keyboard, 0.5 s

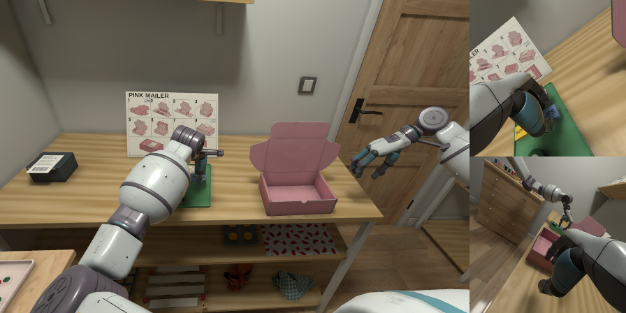R 507 498 663, -17 98 -1, -98 -17 -7, 50, tips 21 23 153, 30 93 155, 6 93 155. L -102 586 717, -1 100 0, 3 0 -100, 30, tips 21 -32 153, 30 -82 155, 6 -83 154. Base. Camera 649, 3 56 83, 100 -6 0

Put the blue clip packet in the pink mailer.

L> d10 r30 s2 e8 x15
